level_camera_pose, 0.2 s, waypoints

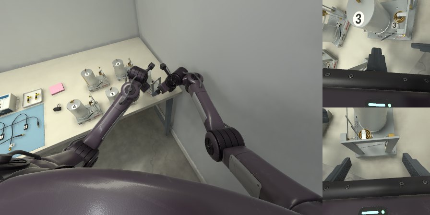R -7 593 538, -45 81 37, 63 0 77, 110. L -119 545 520, -12 83 54, 68 47 -56, 0. Camera 640, 0 83 56, 100 0 0
R498648385455581537563500577110 L470636380488583554568547444000

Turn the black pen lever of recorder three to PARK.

R496653387455581537564500577110 L470641383488583555568547444001
